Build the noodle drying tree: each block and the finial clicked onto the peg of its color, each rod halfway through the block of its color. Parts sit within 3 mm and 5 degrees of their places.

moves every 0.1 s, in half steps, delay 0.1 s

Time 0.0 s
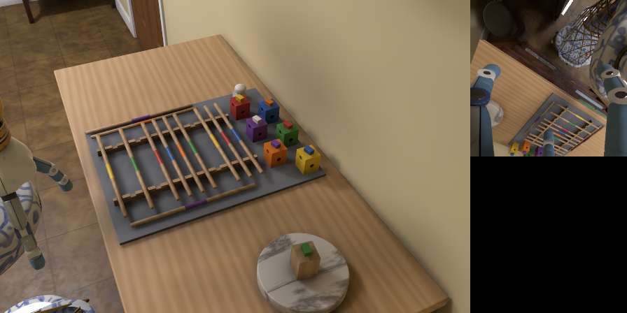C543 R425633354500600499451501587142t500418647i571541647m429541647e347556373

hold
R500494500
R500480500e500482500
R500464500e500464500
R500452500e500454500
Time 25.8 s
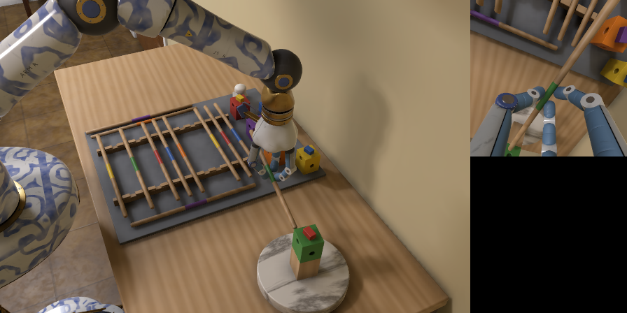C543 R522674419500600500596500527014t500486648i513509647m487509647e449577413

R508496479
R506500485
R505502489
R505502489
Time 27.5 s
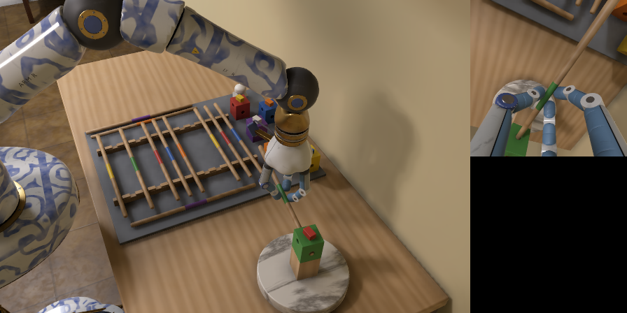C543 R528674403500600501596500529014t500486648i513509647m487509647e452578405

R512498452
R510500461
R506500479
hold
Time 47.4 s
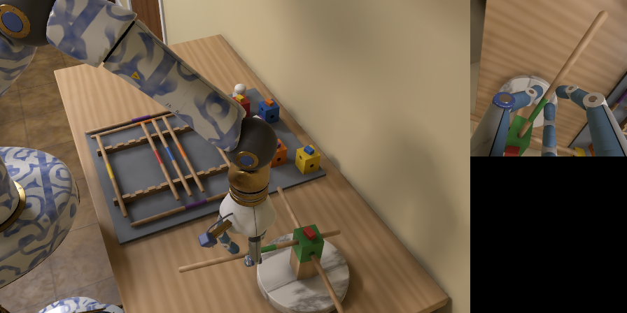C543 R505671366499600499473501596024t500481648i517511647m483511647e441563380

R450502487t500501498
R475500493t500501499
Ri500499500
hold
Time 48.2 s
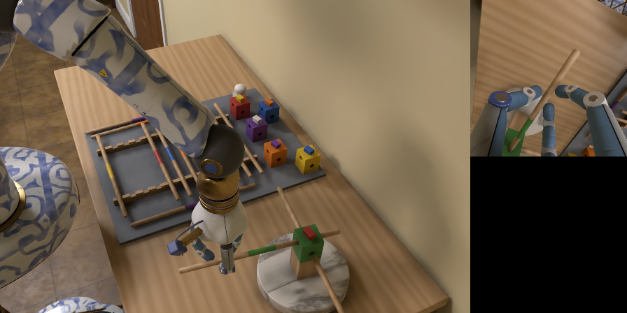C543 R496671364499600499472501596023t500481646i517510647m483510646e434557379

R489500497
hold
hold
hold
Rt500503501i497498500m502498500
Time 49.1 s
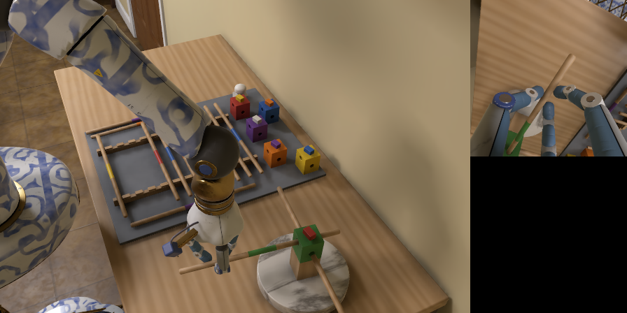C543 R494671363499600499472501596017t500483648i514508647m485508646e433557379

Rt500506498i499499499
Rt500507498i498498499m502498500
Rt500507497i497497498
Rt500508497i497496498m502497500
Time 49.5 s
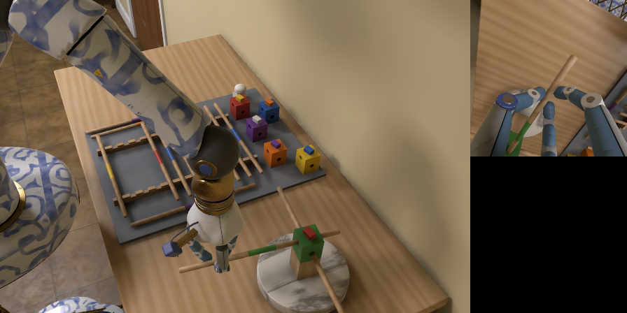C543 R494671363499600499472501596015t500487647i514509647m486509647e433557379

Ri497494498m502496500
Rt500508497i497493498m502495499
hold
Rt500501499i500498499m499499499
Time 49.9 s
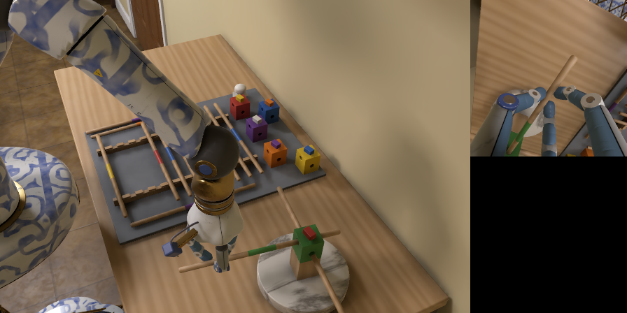C543 R494671363499600499472501596014t500487647i513509647m486509648e433557379

R500496500i500499500m499500500
R502492499t500501499
R508492500
R518496503m501499500
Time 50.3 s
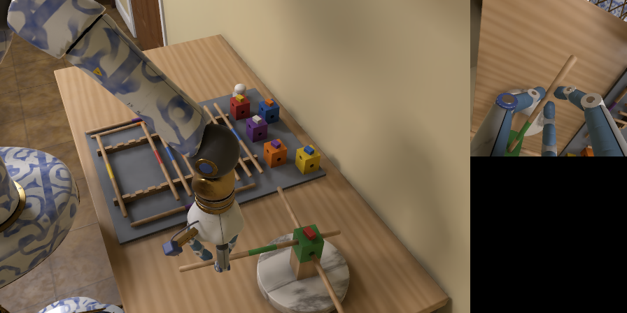C543 R494670363499600499472501596016t500486647i514509647m486510648e433556379

R531500509i499499499
R540500512
R548500514
R552500515501500498500
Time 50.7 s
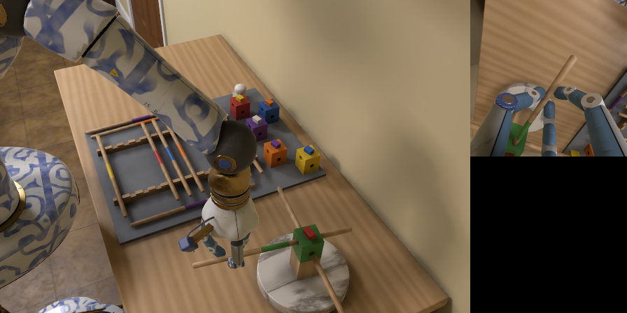C543 R501670365499600499472501596015t500486647i514510647m486510648e436559379

R554500516
R554500514
R547500512
R534500510
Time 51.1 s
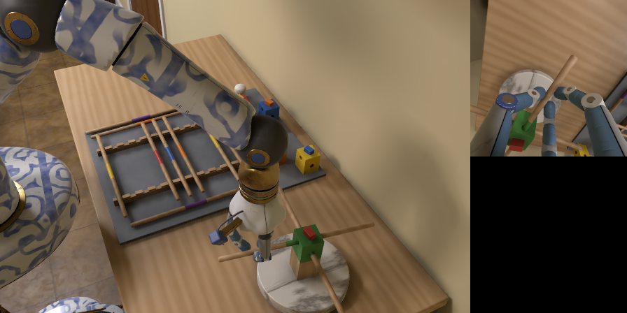C543 R512670368499600499473500596015t500486647i514510647m486510648e443565380

R517500507
R506500502
Re502502507
hold
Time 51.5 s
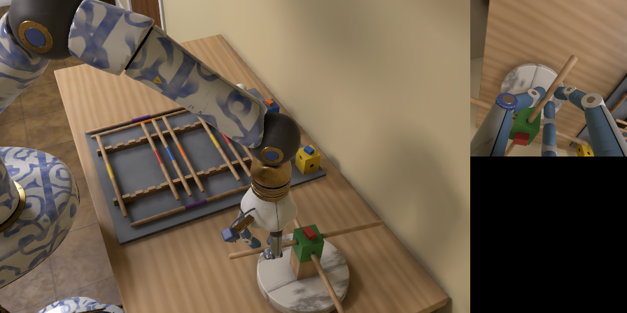C543 R516670369500600499473500596015t500486647i513510647m486509648e446567380

hold
hold
Rt500501500i500499500m500499500
Rt500499500i501500500m499500500
Rt500498500i501501500m499501500
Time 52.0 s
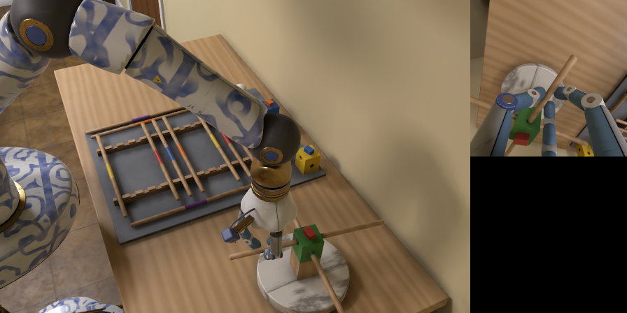C543 R516670369500600499473501596016t500486648i514510647m486510648e446568381

Rt500498500i502501500m498501500
Rt500497500i503502500m497502500
Rt500495500i504502500m497501500
Rt500497499i502500500m498500499
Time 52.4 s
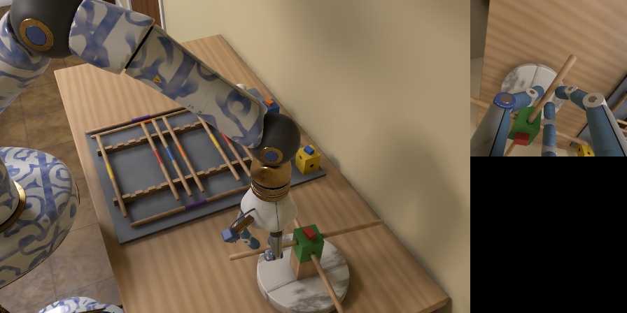C543 R516670369500600499473501596021t500483648i516511647m484511648e446568381

Ri500499500
R500496500i499498500m500499499
R500478500
R498458506
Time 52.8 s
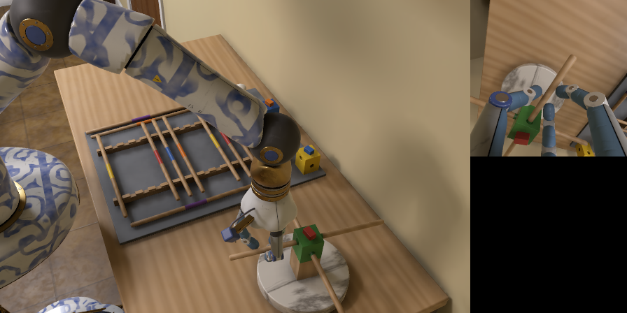C543 R516670369500600499473501596023t500480647i517510647m483510647e446567381

R496446528m501499500
R494446557502500499500
R491456591502498499500
R488470616501498496500
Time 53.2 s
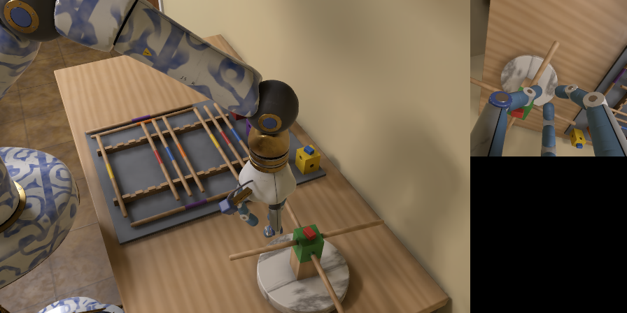C543 R515659377501600500473500596022t500480647i516510647m483510647e441563384

R487486628501496496500
R484496629503496497500
R484500629503496497500
R486504630504498495500
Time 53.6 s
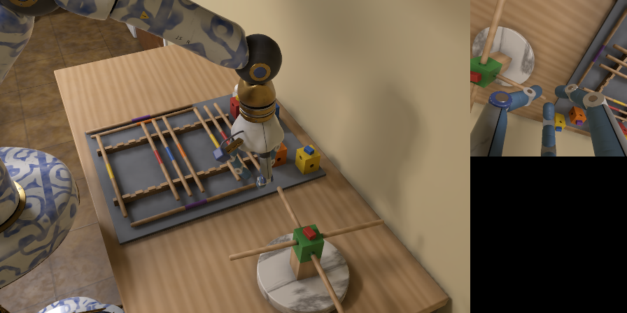C543 R512656403504600501470500595022t500480647i516510647m484509647e437559393

R486508630502496494500
R486510630502496494500
R487512628504496493500
R487512628504496493500
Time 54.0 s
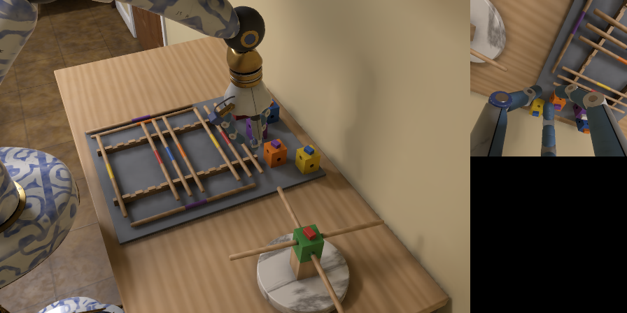C543 R510658431508600502468500595022t500480647i516510647m484509647e435560404

R487514628504496493500
R485518627504496495500e499526565
R485520627504496495500
R486522630502496492500
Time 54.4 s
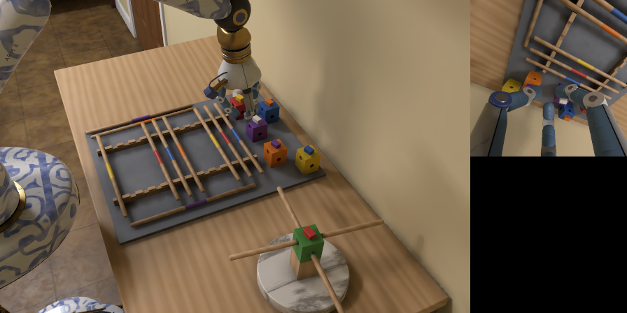C543 R507661457512599505465499594022t500480647i516510647m484509647e435564416

R487524628502496492500
R487526626502496494500
R488530624504496495500
R487536621504496495500
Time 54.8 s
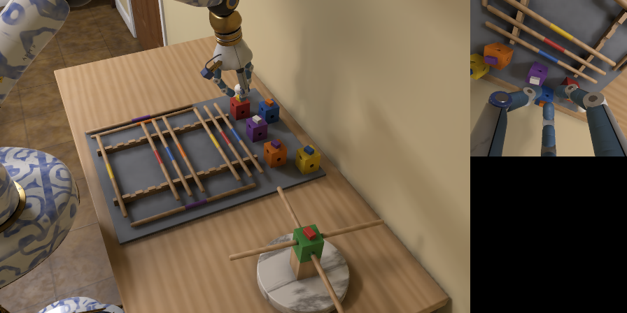C543 R505667484516599506462500593022t500480647i516510647m484509647e436574430

R488542609504498495500
R492544589
R495542557
R498534529501498498500
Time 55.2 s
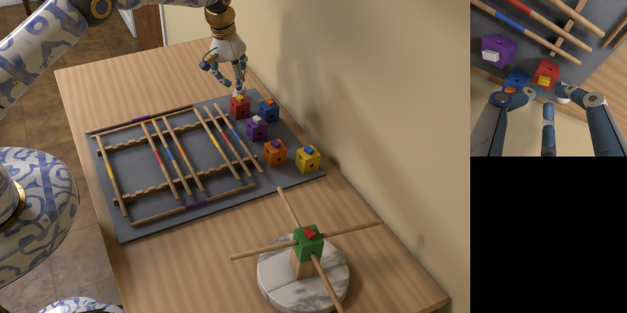C543 R503674504518598507461500592022t500480647i516510647m484509647e437589443

R501518511
R501506502
hold
hold
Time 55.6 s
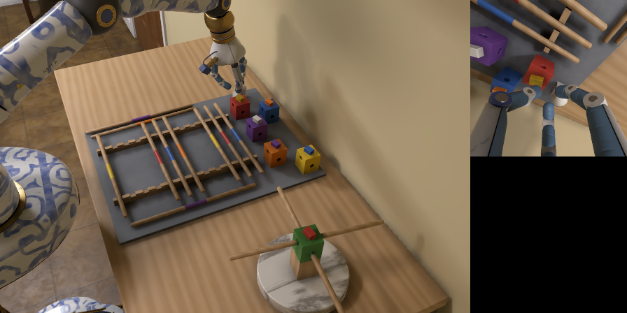C543 R502679508519598508461500592022t500480647i516510647m484509647e437595446

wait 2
Rt500496499i497498500m503498500
Rt500492501
Rt500492501
Rt500490502i497498500m503498500
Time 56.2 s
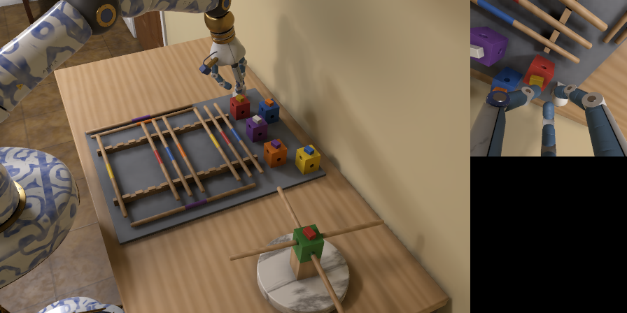C543 R503679508519598508461500592022t500477646i515509647m485508647e437595446

Rt500491501i497498500m503498500
Rt500491501i497498500m503498500
Rt500492501i497498500m504498500
Rt500492501i497498500
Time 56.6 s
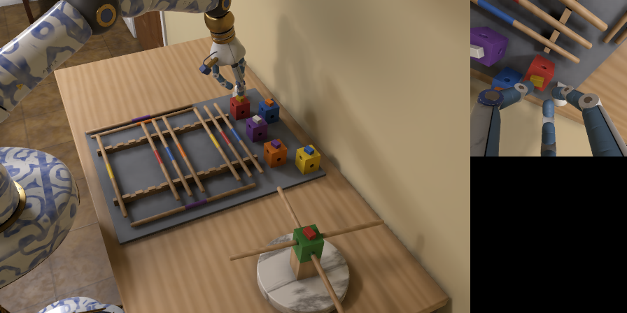C543 R503679508519598508461500592024t500466648i511507647m489506647e437595446

Rt500492500
Rt500493499
Rt500494499
Rt500493499
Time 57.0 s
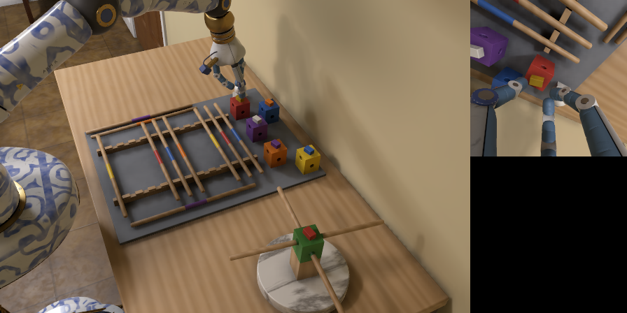C543 R503679508519598508461500592026t500456649i509505647m491505647e437595446

R500502500t500492499
R502516501501500498500t500492499
R504532501502498499500t500492499
R504542501
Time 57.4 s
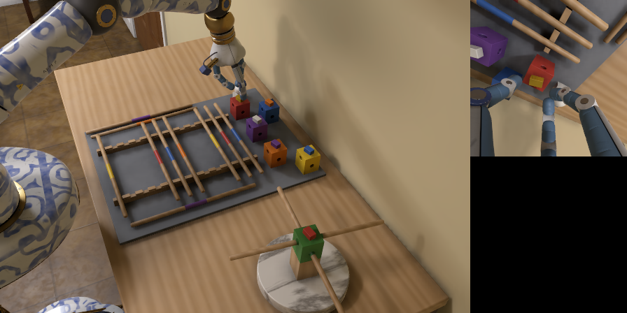C543 R503680508519598508461500592032t500448647i509505647m491505647e437595446

R502544501
R500538500
R498528499
R500512500
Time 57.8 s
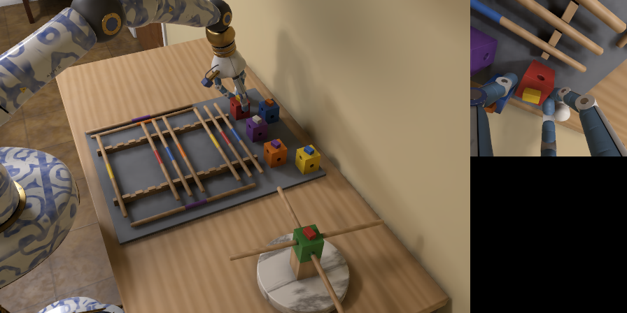C543 R503689508519598509460500592035t500443647i509505647m491505647e438599447

R500504500
hold
hold
Rt500512500i498499500m502499500
Rt500510501
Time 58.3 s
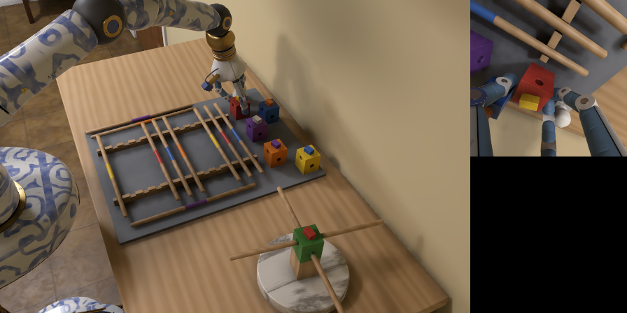C543 R503691508519598509460500592035t500442647i509505647m491505647e439600447

Rt500503502
Rt500504502i499499499m501499499
Rt500504502i498498498m501498498
Ri499499499
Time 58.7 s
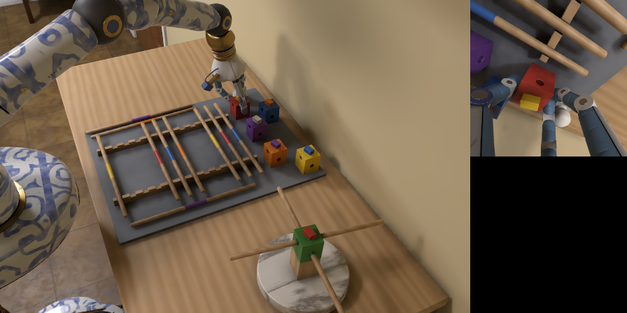C543 R503691508519598509460500592030t500448649i508505647m492505647e439600447

Rt500505502i499498499m501497498
Rm502497498
Ri498497499m503496498
hold
hold
